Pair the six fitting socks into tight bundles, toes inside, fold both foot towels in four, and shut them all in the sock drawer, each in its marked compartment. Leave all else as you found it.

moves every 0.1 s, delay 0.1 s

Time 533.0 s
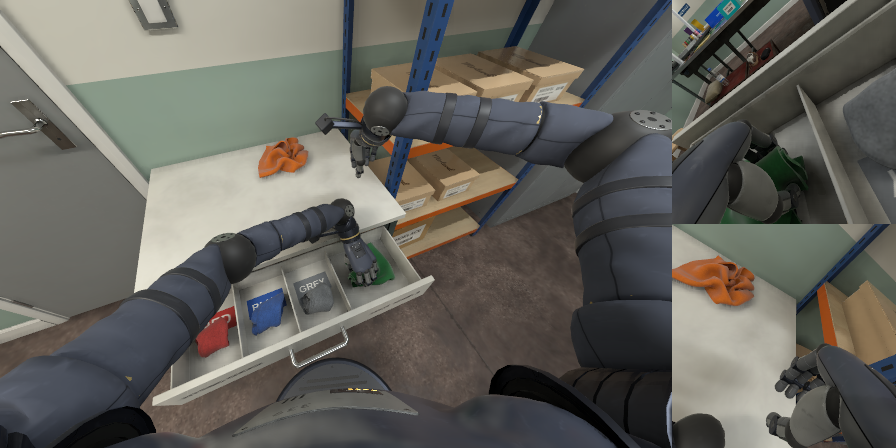C552 R515595370500600500490500599024t515527624i521566625m504567625r487567621l472568610e594545315 L517666326503600495449506586021t516470623i520438625m504429625r487431622l472430609e453594302 E495552

L501501500501505500500l500504500
L501501500501505501500t499502500i501500500
L501501500501505501500m500501500r500503500l500502500
L500501500500504500500
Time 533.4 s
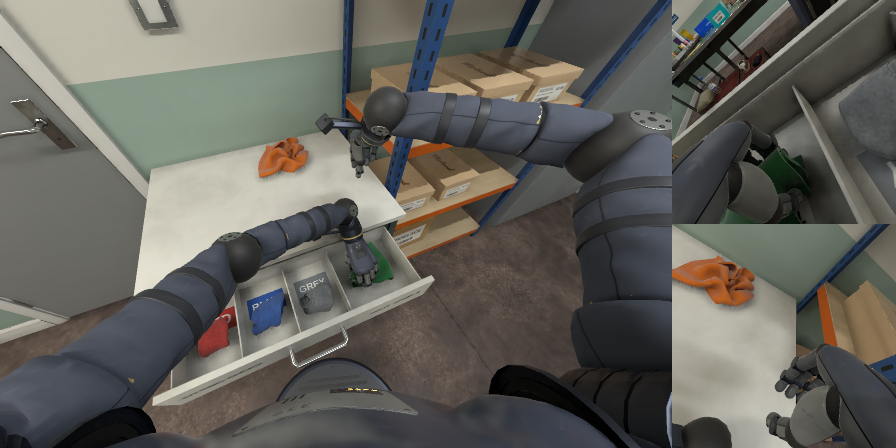C552 R515595370500600500490500599024t515527624i521566625m504567625r487567621l472568610e594545315 L518666326502600496456505590025t516474624i521439625m504430625r487437622l472436609e456593302 E495552

L500501500500502500500
Li500500501
hold
hold
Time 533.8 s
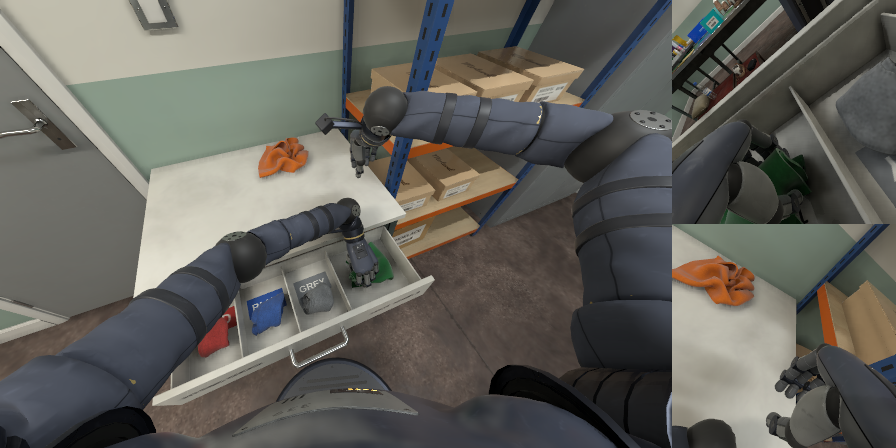C552 R515595370500600500490500599024t515527624i521566625m504567625r487567621l472568610e594545315 L518666326502600496459505591025t516475624i521439625m504431625r487438622l472437609e457593302 E495552

hold
L500500500t499500501i500499500
L500499500t499507501i500491501m500493501r500493501l499492502
L500497500t499519502i500476502m500481502r500477501l497478501
L500496499t500525500i500470501m500475501r501470500l500474499
L500497499t500520499i500475498r501476499l501478496
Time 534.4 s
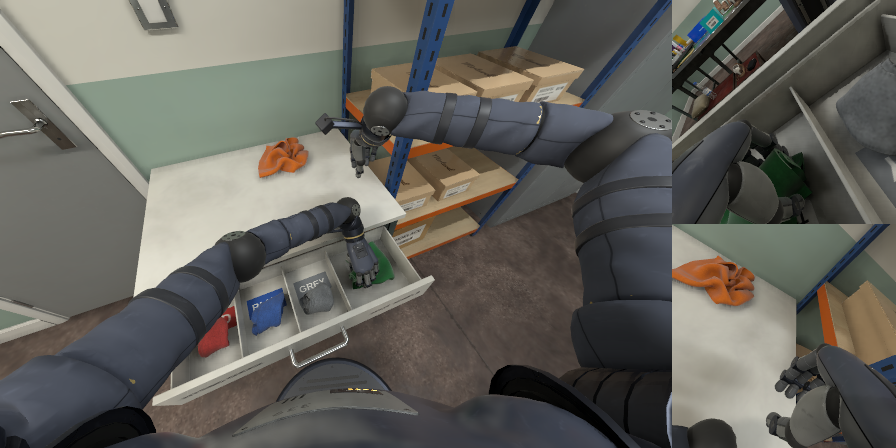C552 R515595370500600500490500599024t515527624i521566625m504567625r487567621l472568610e594545315 L517665326502600496459505591063t515493626i521416628m504413627r487417623l470416610e456593302 E495552

L500497500i500487498m500490499r501485498l502487496
Lm500496499l501493497
Lr500497499
hold
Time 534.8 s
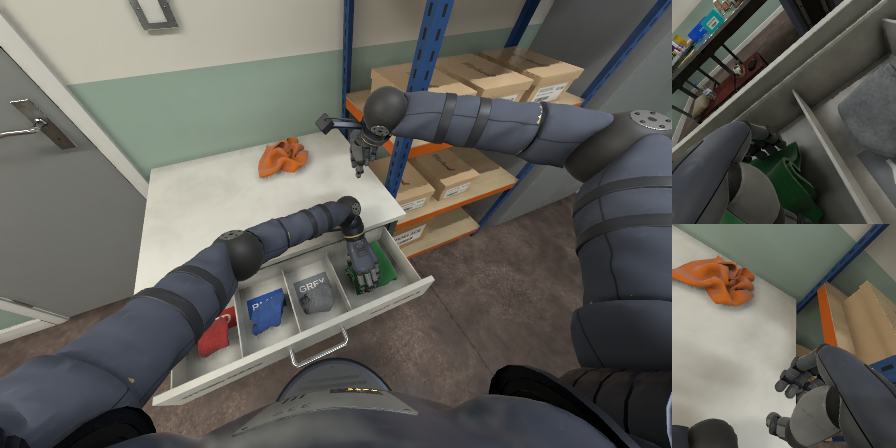C552 R515595370500600500490500599024t515527624i521566625m504567625r487567621l472568610e594545315 L517664326502600496459505591085t515503624i521403626m504403625r488402621l472404606e455593302 E495552

hold
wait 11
L500494500501498501500
L500488500501495501500
L500485500501494500500
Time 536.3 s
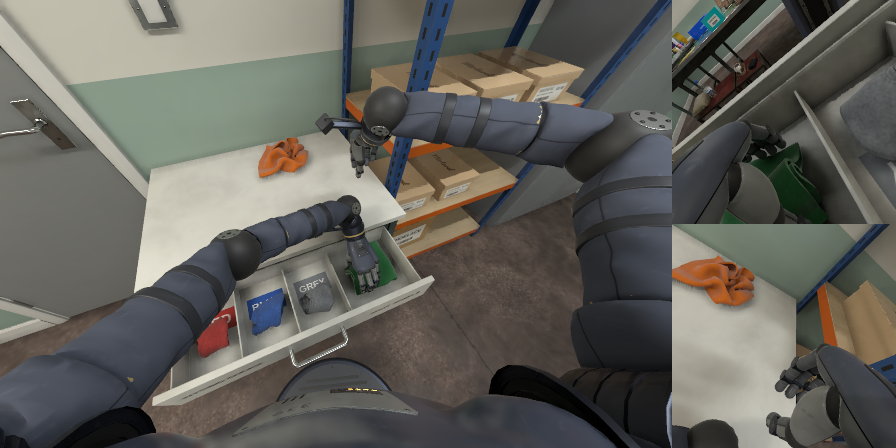C552 R515595370500600500490500599024t515527624i521566625m504567625r487567621l472568610e594545315 L517662326501600497455503589085t515503624i521403626m504403625r488402621l472404606e453592303 E495552

L500484499501494501500
L500485499502493501500
L500486500502492501500
L500486500501491501500
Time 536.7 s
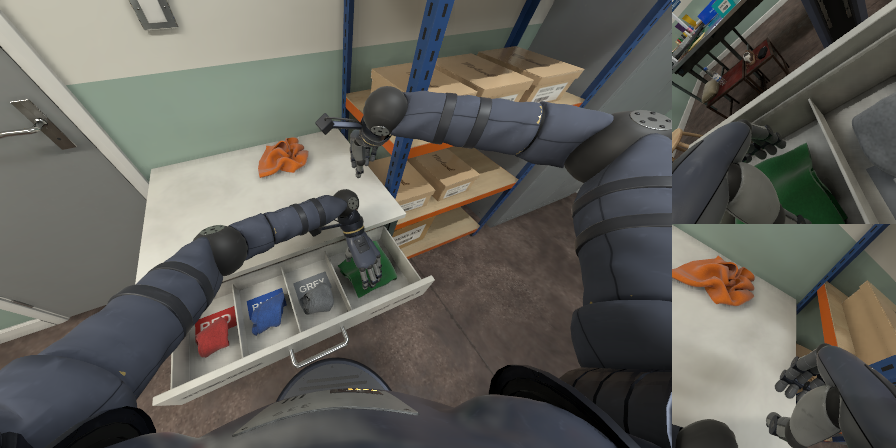C552 R515595370500600500490500599024t515527624i521566625m504567625r487567621l472568610e594545315 L517655326500600500446500584085t515503624i521403626m504403625r488402621l472404606e446591304 E495552

L500487500500489500500
L500488500500486500500
L500488500500484500500e480496501
L499488501500484500500
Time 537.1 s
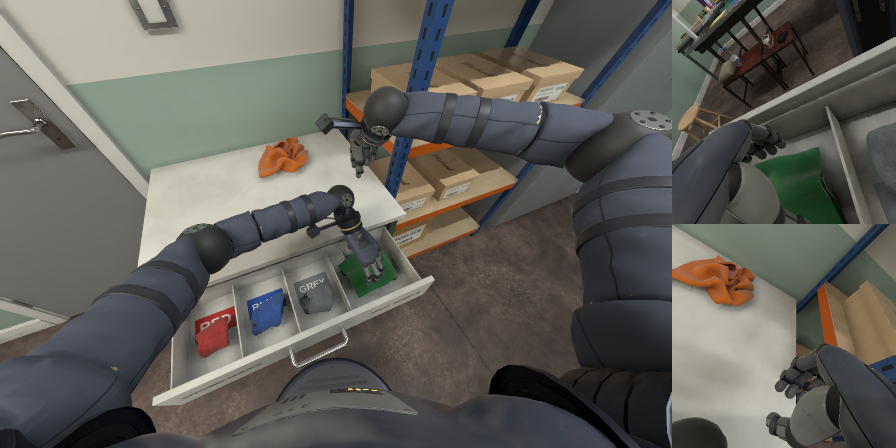C552 R515595370500600500490500599024t515527624i521566625m504567625r487567621l472568610e594545315 L518649326500600500430500572085t515503624i521403626m504403625r488402621l472404606e438589304 E495552

L498489501500484500500
L499490500500483500500
L499490500500483499500
L499490500500483499500
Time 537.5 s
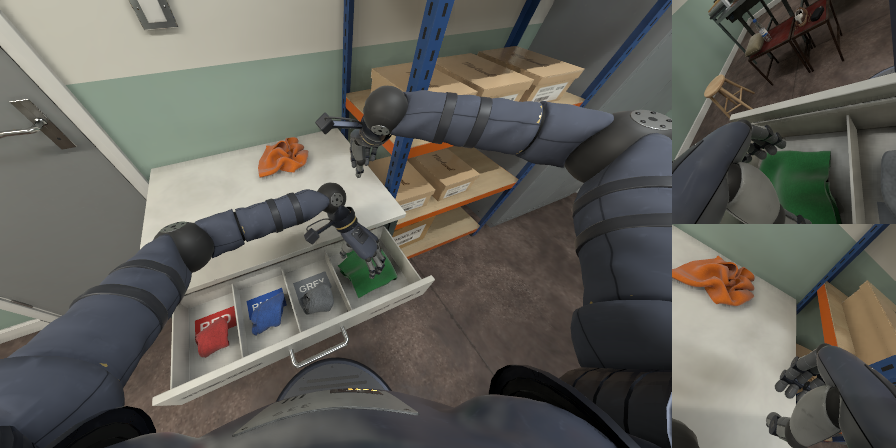C552 R515595370500600500490500599024t515527624i521566625m504567625r487567621l472568610e594545315 L517644326500600500414500552085t515503624i521403626m504403625r488402621l472404606e430589303 E495552

L499490501500483500500
L499490501500483500500
L499491500500483500500
L498492500500483500500e485493499
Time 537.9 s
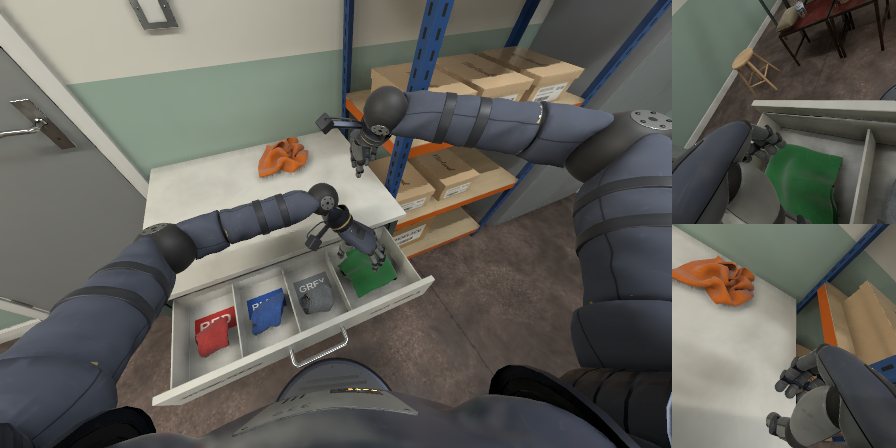C552 R515595370500600500490500599024t515527624i521566625m504567625r487567621l472568610e594545315 L517640326500600500404500527085t515503624i521403626m504403625r488402621l472404606e424588302 E495552

L498492500500483500500
L499491500500484500500
L499493499500484500500
L498493499500484500500
